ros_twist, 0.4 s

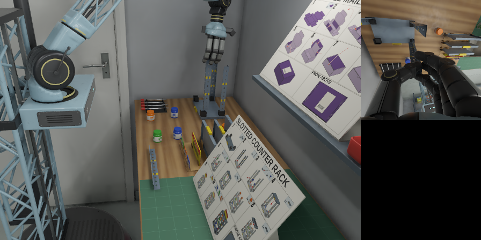R 719 313 1117, -13 -21 -97, 2 -98 21, 0, tips 0 -11 174, 30 -8 173, 0 9 179, -30 -8 173. Base. Camera 349 -1068 1509, 15 88 -45, 99 -15 3

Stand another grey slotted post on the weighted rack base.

twist: {linear: {x: -0.003, y: -0.004, z: -0.026}, angular: {x: 0.01, y: 0.01, z: 0.01}}
gripper: {position: 0.000}
thumb: {thumb_x: 0.000, thumb_y: 0.000, thumb_z: 0.000}
index: {index_x: 0.000, index_y: 0.000, index_z: 0.000}
middle: {middle_x: 0.000, middle_y: 0.000, middle_z: 0.000}
ring: {ring_x: 0.000, ring_y: 0.000, ring_z: 0.000}
cmd_vel: {linear: {x: 0.000, y: 0.000}, angular: {z: 0.000}}
